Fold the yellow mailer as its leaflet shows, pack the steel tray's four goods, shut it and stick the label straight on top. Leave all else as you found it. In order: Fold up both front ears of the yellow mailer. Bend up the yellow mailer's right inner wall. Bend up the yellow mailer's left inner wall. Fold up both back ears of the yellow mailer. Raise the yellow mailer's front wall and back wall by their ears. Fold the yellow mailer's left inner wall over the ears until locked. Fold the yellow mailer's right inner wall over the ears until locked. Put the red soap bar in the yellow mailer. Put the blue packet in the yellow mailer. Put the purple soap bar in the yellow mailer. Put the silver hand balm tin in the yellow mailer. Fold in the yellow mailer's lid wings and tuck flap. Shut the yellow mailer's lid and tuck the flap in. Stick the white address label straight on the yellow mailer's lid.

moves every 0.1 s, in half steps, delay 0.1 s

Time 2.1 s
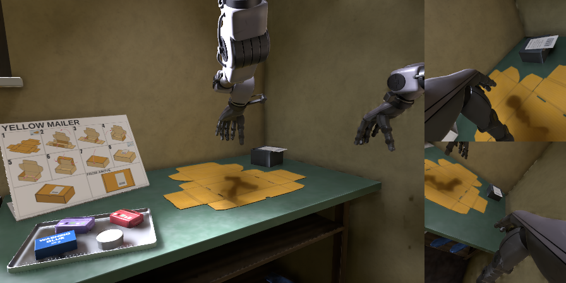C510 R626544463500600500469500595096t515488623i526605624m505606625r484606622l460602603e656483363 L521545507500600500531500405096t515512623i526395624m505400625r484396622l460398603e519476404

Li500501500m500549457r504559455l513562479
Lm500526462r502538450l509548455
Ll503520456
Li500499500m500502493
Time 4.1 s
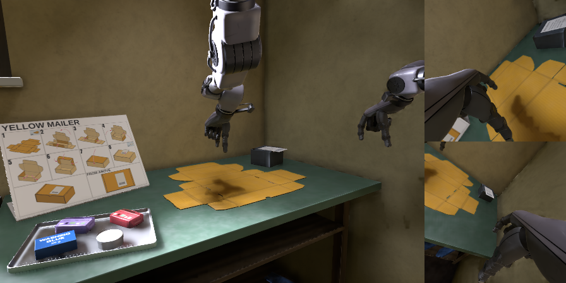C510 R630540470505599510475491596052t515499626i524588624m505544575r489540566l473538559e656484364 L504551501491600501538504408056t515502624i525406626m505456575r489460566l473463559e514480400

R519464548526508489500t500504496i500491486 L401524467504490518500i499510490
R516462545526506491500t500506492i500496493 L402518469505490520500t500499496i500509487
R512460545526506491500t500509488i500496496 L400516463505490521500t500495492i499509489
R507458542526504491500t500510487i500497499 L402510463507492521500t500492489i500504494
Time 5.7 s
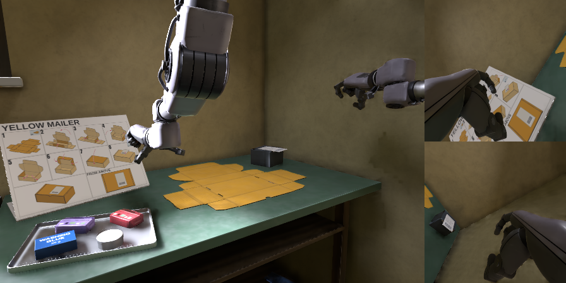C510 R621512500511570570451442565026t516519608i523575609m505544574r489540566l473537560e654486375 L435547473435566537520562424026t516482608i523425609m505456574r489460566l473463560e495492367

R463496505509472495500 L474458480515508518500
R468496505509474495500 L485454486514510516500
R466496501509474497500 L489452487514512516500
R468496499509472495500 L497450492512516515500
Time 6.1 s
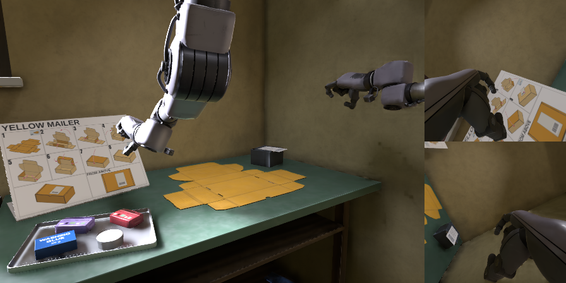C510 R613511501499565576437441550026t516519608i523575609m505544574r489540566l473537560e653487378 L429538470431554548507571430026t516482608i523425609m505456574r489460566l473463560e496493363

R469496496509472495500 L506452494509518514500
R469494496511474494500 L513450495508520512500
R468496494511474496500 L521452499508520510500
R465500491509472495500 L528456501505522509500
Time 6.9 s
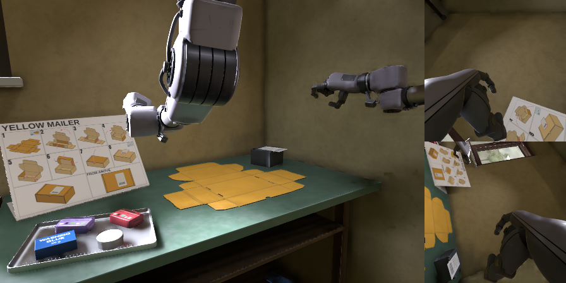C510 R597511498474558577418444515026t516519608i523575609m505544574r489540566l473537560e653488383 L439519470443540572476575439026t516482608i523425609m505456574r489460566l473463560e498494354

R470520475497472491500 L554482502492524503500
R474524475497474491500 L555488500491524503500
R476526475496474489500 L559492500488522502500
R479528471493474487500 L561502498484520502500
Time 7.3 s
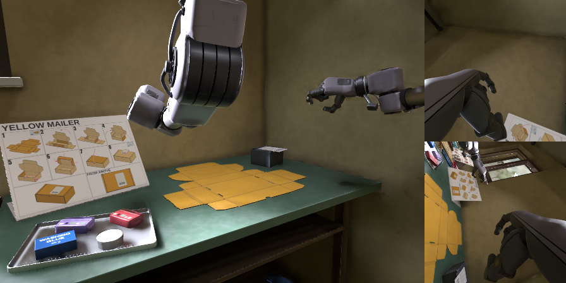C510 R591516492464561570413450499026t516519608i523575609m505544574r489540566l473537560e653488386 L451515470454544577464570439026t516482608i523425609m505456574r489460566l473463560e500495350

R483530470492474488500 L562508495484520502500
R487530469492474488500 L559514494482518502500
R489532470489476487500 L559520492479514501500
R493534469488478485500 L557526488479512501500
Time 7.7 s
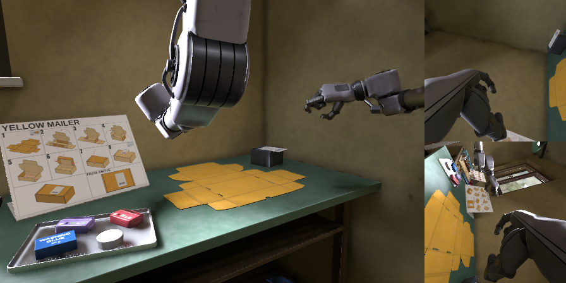C510 R587523485458569559410458485026t516519608i523575609m505544574r489540566l473537560e652488389 L465518469463554576455561435026t516482608i523425609m505456574r489460566l473463560e501495346

R498534469488478485500 L556532484479512501500
R501534468486478486500 L558538479477512500500
R504532469486478486500 L565538473476516498500
R508534468486480484500 L576534462479524495500
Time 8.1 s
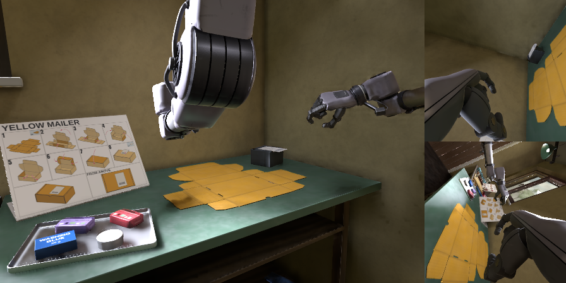C510 R586531478458578546410466474026t516519608i523575609m505544574r489540566l473537560e652488392 L478525465468565569450550429026t516482608i523425609m505456574r489460566l473463560e502494341

R509532467486480484500 L583530453483530493500
R512532468484482484500 L585530446482532491500
R514532467484482484500 L583530441480532490500
R516530467483484483500 L577532437477532489500
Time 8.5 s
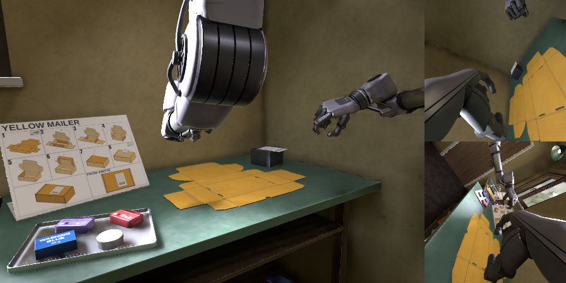C510 R588538470462587532410474464026t516519608i523575609m505544574r489540566l473537560e652488394 L496532454484576564438542434026t516482608i523425609m505456574r489460566l473463560e504494334

R520528467483484483500 L573534432473530490500
R523526470483484483500 L568534427472528493500
R524526472481486483500 L562532425472526493500
R525524470481486481500 L557532422469524492500
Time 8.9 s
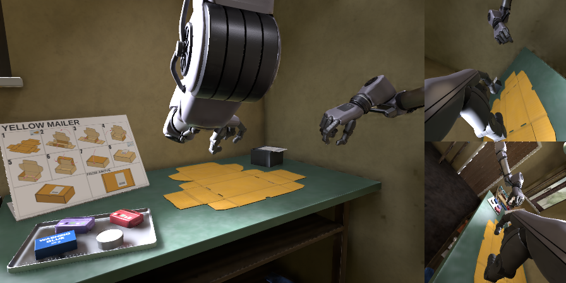C510 R593544463471594516412480457026t516519608i523575609m505544574r489540566l473537560e652487396 L512540439500587549427533441026t516482608i523425609m505456574r489460566l473463560e506492328

R528520471483486481500 L550532421468522494500
R529518473483488483500 L546530416464520496500
R527516475484490484500 L542528415464518496500
R521512482487492488500 L534522422467514497500
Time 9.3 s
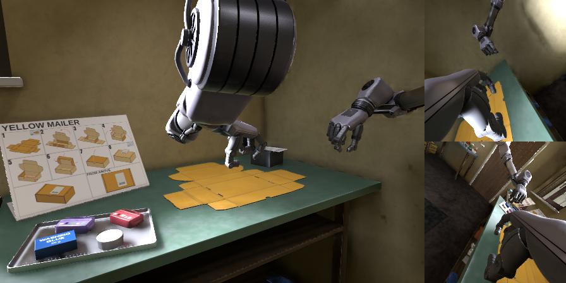C510 R600549456482598502414485451026t516519608i523575609m505544574r489540566l473537560e651487399 L522547421508596527420522445026t516482608i523425609m505456574r489460566l473463560e509491322

R515506488490494491500 L525518434471512497500
R512504492494496494500 L516510454480508498500
R508504493496498495500 L509506471487506500500
R505502496 L504502486
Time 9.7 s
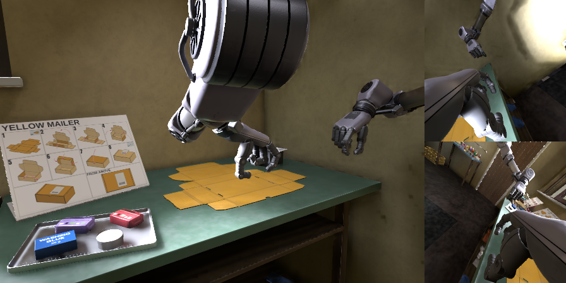C510 R603551453488599495415487448026t516519608i523575609m505544574r489540566l473537560e651487400 L527550407510599508416513448026t516482608i523425609m505456574r489460566l473463560e510489318

R501500497499500498500
R500500500 L500500500
hold
hold
hold
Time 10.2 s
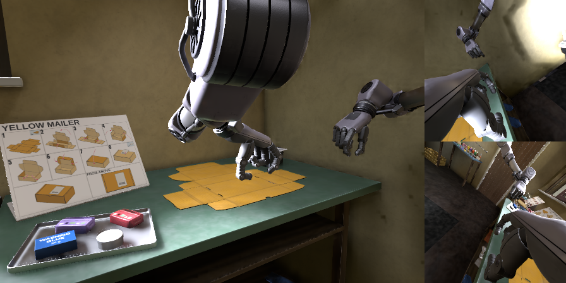C510 R604551453490599494415488448026t516519608i523575609m505544574r489540566l473537560e651487400 L527551406510599507415512448026t516482608i523425609m505456574r489460566l473463560e510489317

B505502500
B516504500
B530507500
L498498505500500500500 B543510500
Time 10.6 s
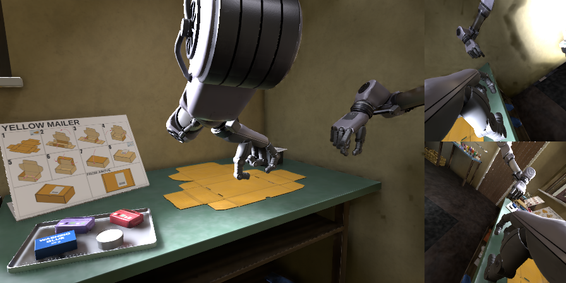C510 R601551456490599494415488448026t516519608i523575609m505544574r489540566l473537560e650487402 L525551409510599507415512448026t516482608i523425609m505456574r489460566l473463560e509489320

B551512500
B557514499
B558514499
B557513499
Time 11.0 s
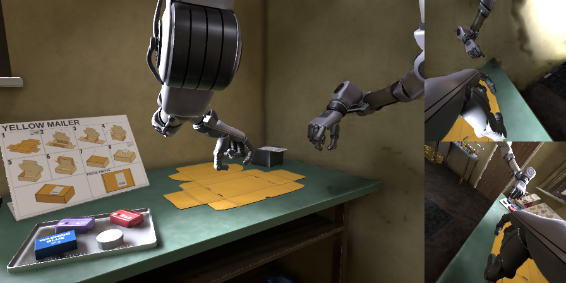C510 R589551476490599494415488449026t516519608i523575609m505544574r489540566l473537560e639487421 L513551429510599507415512448026t516482608i523425609m505456574r489460566l473463560e498489338

B551512500
B541510500
B529507500
B515503500
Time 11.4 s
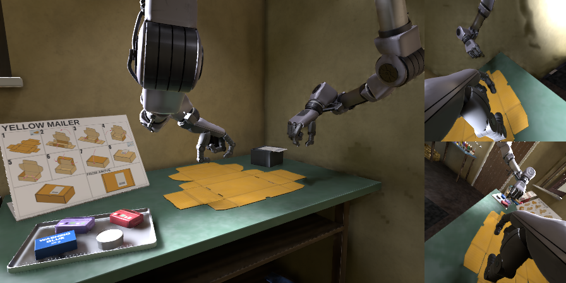C510 R578551495490599494415488449026t516519608i523575609m505544574r489540566l473537560e627487440 L502551448510599507415512448026t516482608i523425609m505456574r489460566l473463560e486489358

hold
hold
hold
L499500503
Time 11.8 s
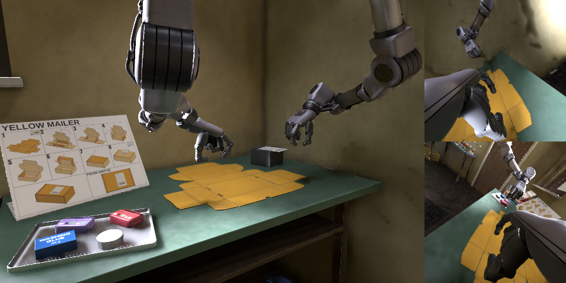C510 R578551496490599494415488449026t516519608i523575609m505544574r489540566l473537560e625487444 L501551449510599506415512448026t516482608i523425609m505456574r489460566l473463560e484489361

hold
hold
hold
R500504500 L500504500
R500518500e500518500 L500518500e500518500
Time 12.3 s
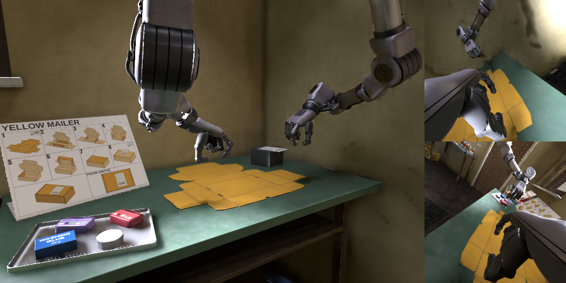C510 R577551496490599494415488449026t516519608i523575609m505544574r489540566l473537560e625487443 L501551450510599507415512448026t516482608i523425609m505456574r489460566l473463560e484489361

R500534500e500536500 L500534500e500536500
R500546500e500546500 L500546500e500544500
R500554500e496544501 L500554500e501544502
R500548500e496544501 L500548500e501542502
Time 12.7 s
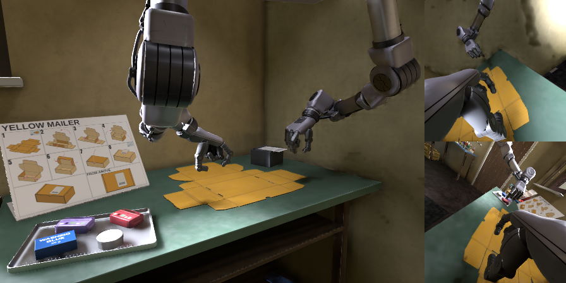C510 R577559496490599494415488449026t516519608i523575609m505544574r489540566l473537560e625493444 L501559450510599507415512448026t516482608i523425609m505456574r489460566l473463560e484495361

R500542500e500542500 L500540500e500542500
R500540500e500542500 L500540500e500542500
R500542500e500544500 L500544500e500544500
R500536500e502542499 L500538500e499542498
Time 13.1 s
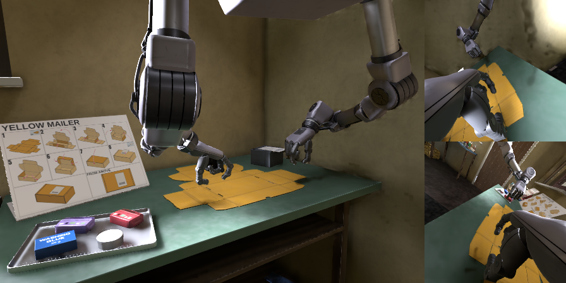C510 R577569496490599494415488449026t516519608i523575609m505544574r489540566l473537560e624502444 L501569450510599506415512448026t516482608i523425609m505456574r489460566l473463560e484504361

R500524500e506536498 L500524500e499536496
hold
R500502500
hold
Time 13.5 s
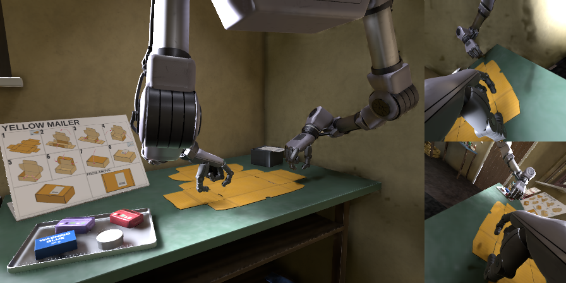C510 R577573496490599494415488449026t516519608i523575609m505544574r489540566l473537560e625510443 L501573450510599507415512448026t516482608i523425609m505456574r489460566l473463560e484512361

hold
hold
R499522496 L499522498
R498542494 L498542494
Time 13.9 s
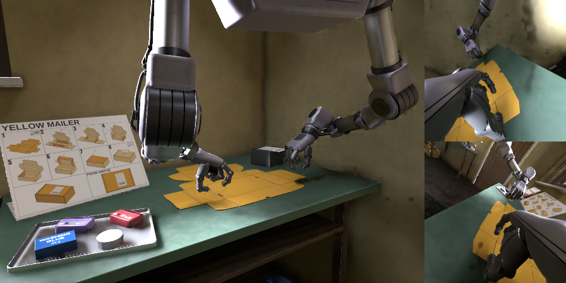C510 R577574496490599494415488449026t516519608i523575609m505544574r489540566l473537560e625509444 L501573450510599507415512448026t516482608i523425609m505456574r489460566l473463560e484511361

R495544493 L497544492
R499534496 L499536496
R499526498 L500526500
R499520498 L500520500
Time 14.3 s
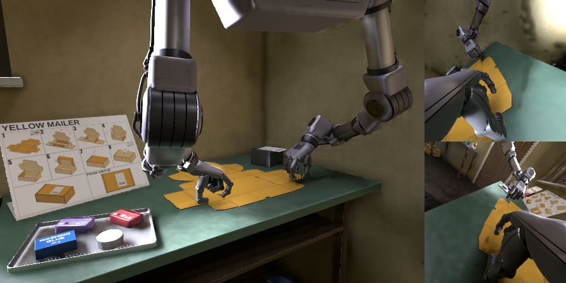C510 R577582495490599494415488449026t516519608i523575609m505544574r489540566l473537560e622511444 L501582449510599506415512448026t516482608i523425609m505456574r489460566l473463560e484512362

R500518500 L499518498
R500518500 L499518498
R500516500 L500518500
R500514500500498500500 L500516500
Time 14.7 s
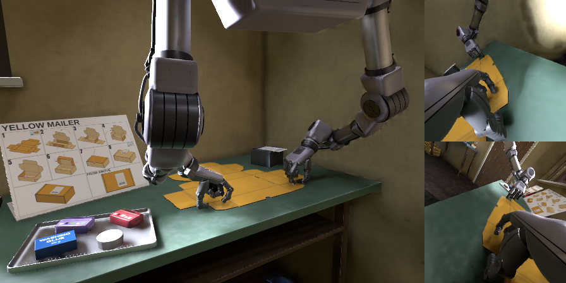C510 R577586495490599494415488449026t516519608i523575609m505544574r489540566l473537560e620511445 L501586448510599507415512448026t516482608i523425609m505456574r489460566l473463560e485512364

R500510500
hold
Rt499499501
Rt498498501
hold
R495504498t498498502 L505504502
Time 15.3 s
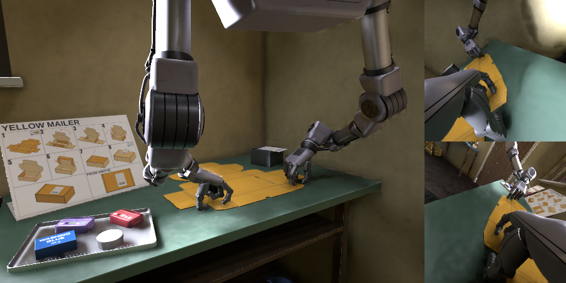C510 R577587495490599494415489448025t517519607i523575609m505544574r489540566l473537560e619511445 L501587449510599506415512448026t516481607i523425609m505456574r489460566l473463560e485512364

R490502495t498498502 L511502507t499501502
R487502494t498498502 L514502510
R488504491 L513502508t499501502
R488504491 L513504506
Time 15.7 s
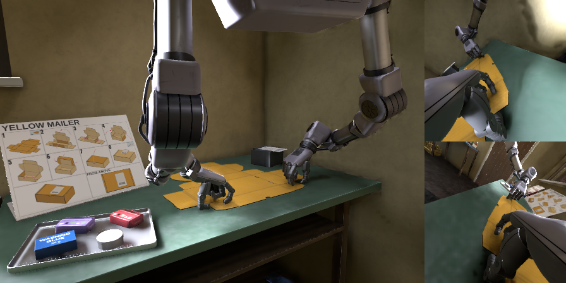C510 R576587495490599494415489448027t515517608i523575609m505544574r489540566l473537560e618512445 L502587450510599506415512448027t515483608i523425609m505456574r489460566l473463560e486513365

R490504491t499500501 L510504505t500499501
R494504494t499501501
Rt500501501 L504504501t500498501
Rt500502501
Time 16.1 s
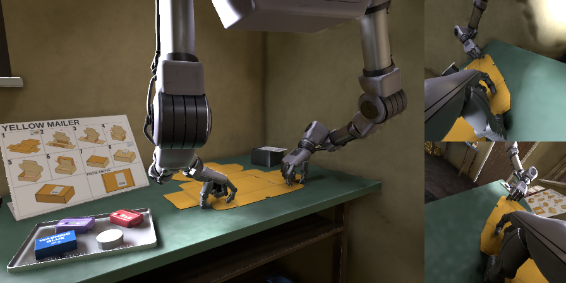C510 R574587494490599494415489448028t514516609i523575609m505544574r489540566l473537560e618512444 L504587451509599506415511448029t515484609i523425609m505456574r489460566l473463560e488513366

Lt500497501
R498506494t500503501 Lt500496500
R496504489498504501500t501503501 L496504499499502498500
R493504479498508501500t501504501 L487504498499506498500t501495500
R485504465499510503500 L474502499501510497500
R480504454499514503500t502506500 L464502496502514499500t500496501
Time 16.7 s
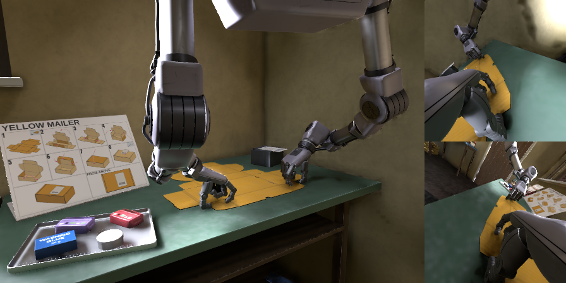C510 R573586493490599495414489450029t514515609i523575609m505544574r489540566l473537560e618512442 L503587451510599506414511450027t516483608i523425609m505456574r489460566l473463560e486513366

R475506447499516503500 L458504496500516500500
R474506445498518501500t503507499 L456504496500518500500
R475506447498518501500t503508499 L459504498502518499500t499496500
R474504452499516503500 L463504498499516498500
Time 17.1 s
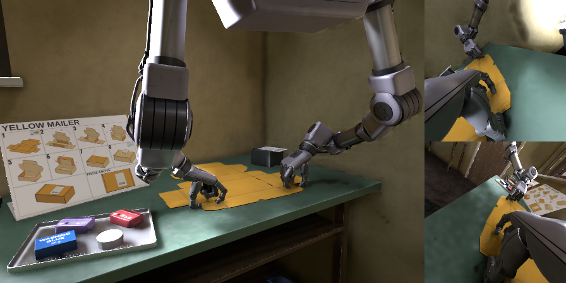C510 R570587484490599496409489460030t514515609i523575609m505544574r489540566l473537560e620513431 L495587450510599505409511460026t517482609i523425609m505456574r489460566l473463560e478514369

R480504461497512503500t503509499 L472504499499512498500t498496500
R483504470497508503500 L479502501501508497500
R489504481499506503500t502510499 L491494499501506497500
Rt502510499 L500484500501502496500
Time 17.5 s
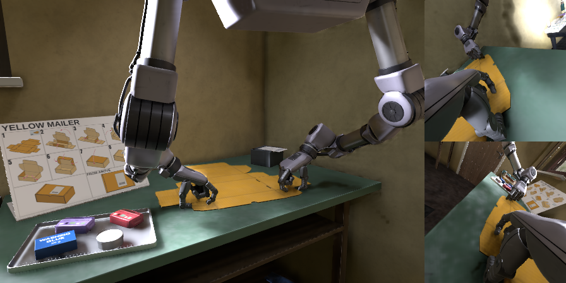C510 R566587477489599496406489468029t515515608i523575609m505544574r489540566l473537560e620512423 L488587450511599504406512468026t516482609i523425609m505456574r489460566l473463560e472514372

L505478502502500493500
Rt502510499 L507474502
L510472503502500495500t501493498
L514470504t501492498
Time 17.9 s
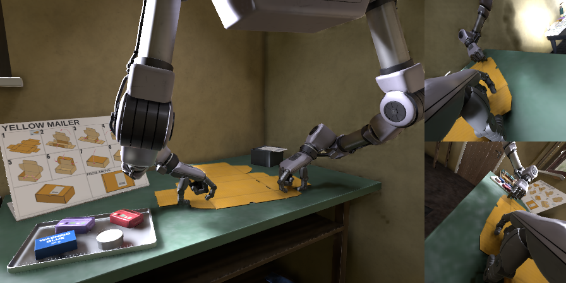C510 R566587476489599497406488469027t516517608i523575609m505544574r489540566l473537560e621512422 L488583450514599505406515469029t514485610i523425609m505456574r489460566l473463560e471514371

L519468506
Rt501510499 L525470506t501491498
L533472509
Rt501511499 L538476512498502501500t501490498
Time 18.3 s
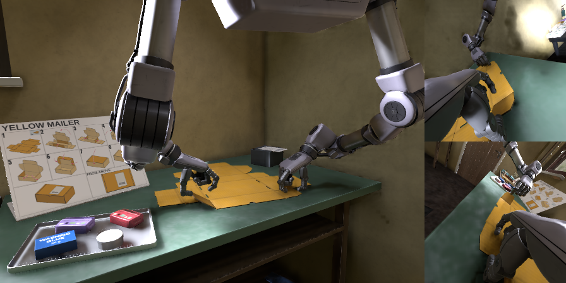C510 R566587476489599497406488469027t516517609i523575609m505544574r489540566l473537560e621512422 L491576451515599506406516469029t515485608i523425609m505456574r489460566l473463560e472513370

L547482513497500503500t502490499
L552492515498500505500
L558506515
L558520513t500497502i500501500
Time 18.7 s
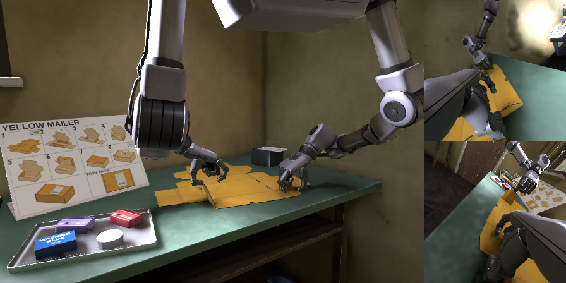C510 R566587476489599497406489469027t516517609i523575609m505544574r489540566l473537560e621512422 L499570454512599504406512469022t516478606i523425609m505456574r489460566l473463560e480514371

R494502494 L545522512499500498500t499504502i500502500
Rt500504499 L530516513t499500500i500505499m500500499r500500499l500500499
Rt499501499 L522518509i500503499m500500498r500500498l500500498
Rt499499500 L521520505t500497499i500504499m500500497r500500497
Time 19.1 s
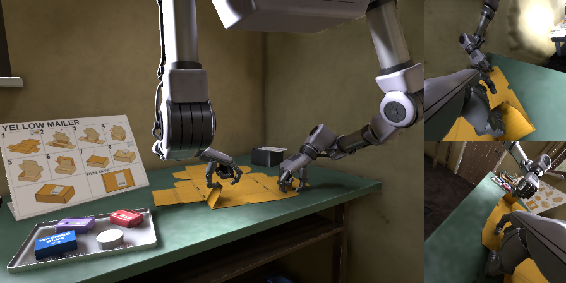C510 R565587475488599496406488469018t517526608i523575609m505544574r489540566l473537560e620512422 L509574457511599504406512469020t516477608i523427609m505456574r489460566l473463560e490516375

Rt499497500 L517522505t501497500l500499498
Rt499496501 L515526505m500500498
Rt499494501 L515530505t500497500i500502500
Rt500494501 L514534504t500497500i500503500m500500499r500499499
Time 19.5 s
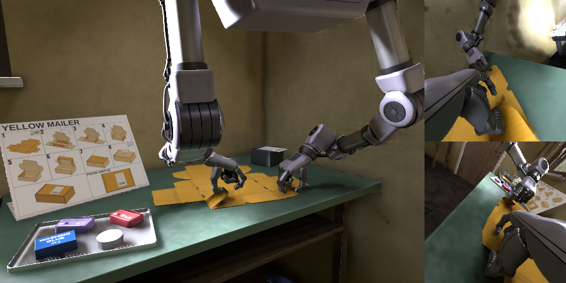C510 R565587475488599496406488469020t516524608i523575609m505544574r489540566l473537560e620512422 L512579458512599504406512469015t516474607i523431608m505456571r489460563l473462557e493516377

Rt500494501 L510532503t500496499i500503499m500500499l500500499
L505524502t500496499i500504499r500500499
Rt500496500 L503514501t500495499i500504499m500500499r500500499
L504510501i500504499
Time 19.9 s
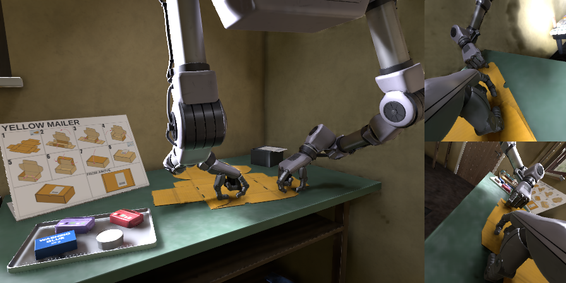C510 R565587475488599496406488469026t516519608i523575609m505544574r489540566l473537560e620512421 L514585459512599504406512469010t517471606i523435607m505456570r489459562l473462556e494516379

Lt500495501i500504500
Lt500494500i500504499m500500499r500500499l500500499
Lt500493500i500505499
R504502501t499498501 Lt500493500i500505499
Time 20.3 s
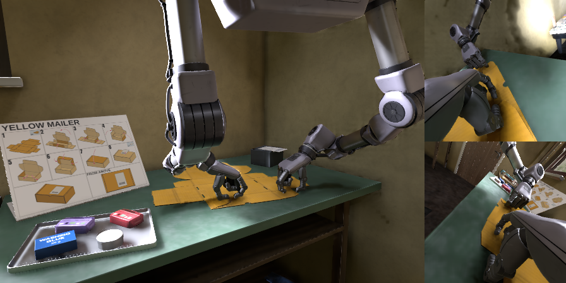C510 R565587475488599496406488469027t516517608i523575609m505544574r489540566l473537560e620512421 L514585459511599504406512469004t517467605i522440607m505456569r489459562l473462556e494516379

Rt499499501 L506508500t500493501i500505499m500500499r500500499l500500499
R499502498 Lt498506505i500495504m500500506r500501505l500501504
R495504498 Lt498509506m500500506
R492504496 Lt498511507
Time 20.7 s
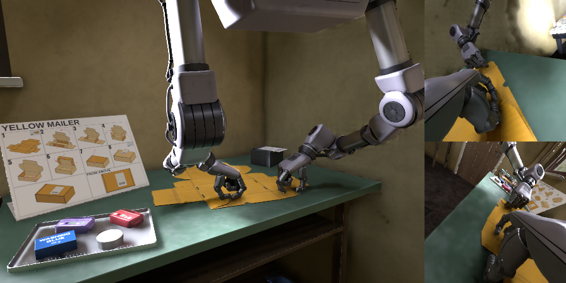C510 R564587475488599496406488469028t516517608i523575609m505544574r489540566l473537560e620512421 L514585459511599504406512469000t517462604i522444607m505456569r489460562l473462555e494516379

R490502497 Lt498510507
R492496496499500503500t500500501 Lt497510507l500500501
R495486498498500505500t500501501 Lt497511507
R497480497498500505500
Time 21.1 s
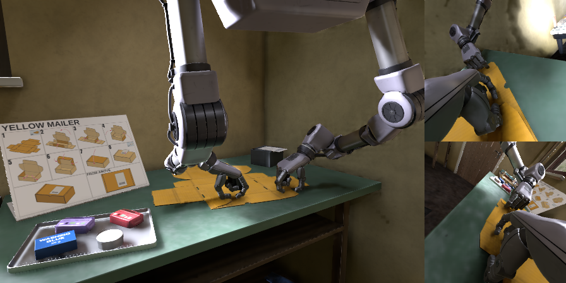C510 R563586475488599496406488469028t515516609i523575609m505544574r489540566l473537560e619513421 L515585459512599504406512469003t517465605i522438610m505456574r489460566l473463559e495516379

R497478499498500505500 L499512496t496512508
R495476498t500501499 Lt496512508
R490472497499500504500 Lt496513508
R486470496 Lt496514508
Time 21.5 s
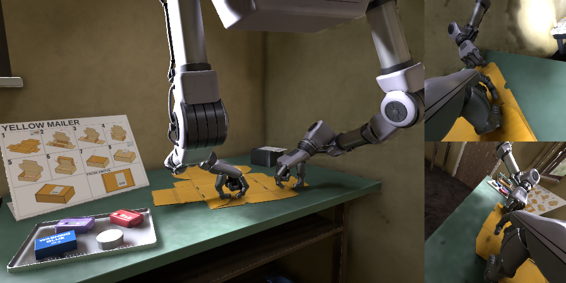C510 R562582474485599495406484469027t515518609i523575609m505544574r489540566l473537560e620512420 L515585459512599504406512469004t516466606i522438610m505456574r489460566l473463560e495516379

R483470495
R478472493 Lt496515508
R473474490499500498500 Lt495516507
R466476489501500496500
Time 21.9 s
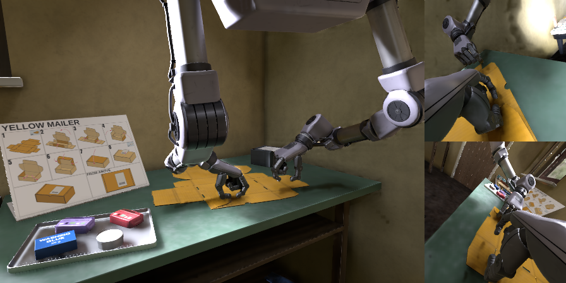C510 R559575473484599495406483469026t515518608i523575609m505544574r489540566l473537560e620512418 L515584459512599504406512469004t516466607i522438610m505456574r489460566l473463560e495516379

R459482487502500495500 Lt495517507
R454490484502500495500
R450496484501500496500t500501500i500498500
R452506485t500503500m500500499 Lt495517507
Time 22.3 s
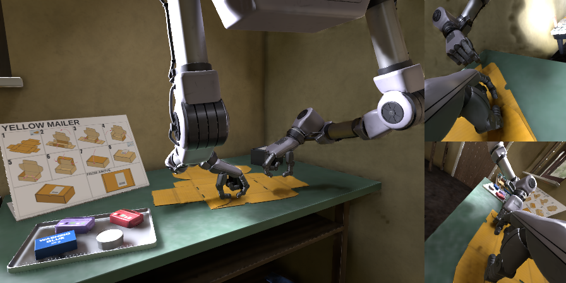C510 R551572471487599496406487469026t515518608i523575609m505544574r489540566l473537560e614514415 L516584459512599504406512468006t516468608i522438610m505456574r489460566l473463560e495516379

R459514487t500502500i500499500m500499500
R468518488t500503500i500499500 Lt495517506
R474518492t501506499i500494498m500500499r500500499l500500499 Lt495516506
R481520494t500500501i500499500m500501500r500499500l500500499 Lt496515505
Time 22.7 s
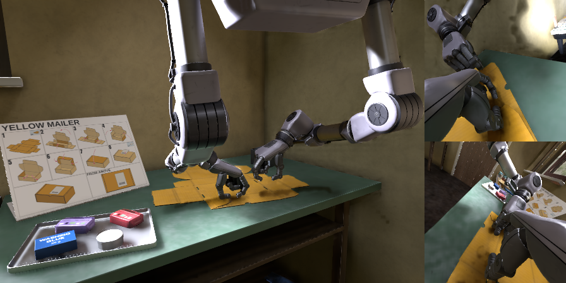C510 R542574468488599496406488469023t515521608i523573609m505543574r489540566l473537560e605515412 L516584459511599504406512468007t516469608i522438610m505456574r489460566l473463560e495516379

R483520493t500502500i500497500r500500501l500501500 Lt496514505
R485524495t500502500i500496501m500500501r500500501l500500501 Lt496513504
R486528496t500504500 Lt497511504
R490532497i500496500 Lt497510503
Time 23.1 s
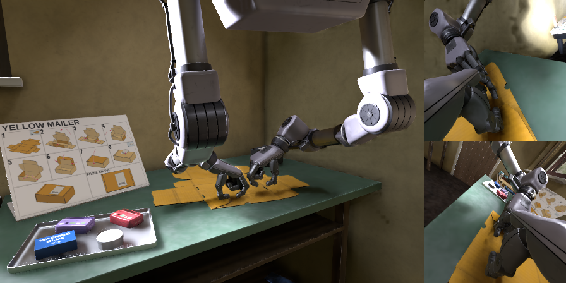C510 R539579467488599496406488469017t516524608i523569609m505544574r489540566l473538559e601516412 L515584459511599504406512469009t515471607i522438610m505456574r489460566l473463560e495516379

R493528498t500502500i500497500 L495512498t499511502i500499499
R504498501t500502500 L487494494t501502501i500501498m500500498r500500499l500500498
R517464505 L475472490t501496501i500504497m500500497r500500497l500500497
R536436511t500503498i499495498m500500498r500500498l500500498 L463448486t502486496i499510494m500500497
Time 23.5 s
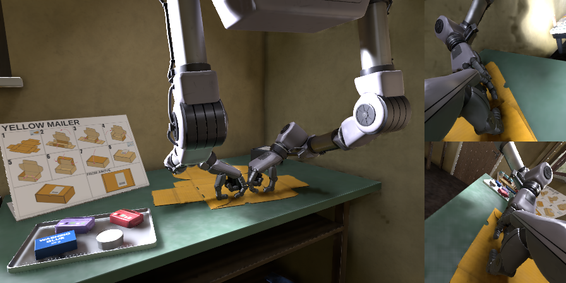C510 R538582467488599496406487469011t516527608i522564609m505544575r489540567l473538560e600516413 L514584459511599504406511469013t515476607i522440608m505456574r489460566l473463559e494516379

R553424517t500505497i499493497m500500497r500500497 L457434486t502486495i499511494m500500497r500500498l500500498
R566432525t500503499i500497499m500500498r500500498 L450430484t501494498i500503498m500500499l500499500
R571448532t500499501i500503501m500500501r500500501l500500501 L447436489t500503503i501493504m500500502r500500502l500500502
R570472543t500492502i501511502m500500502 L465452521t498512504i501484506m500500504r500500503l500500503
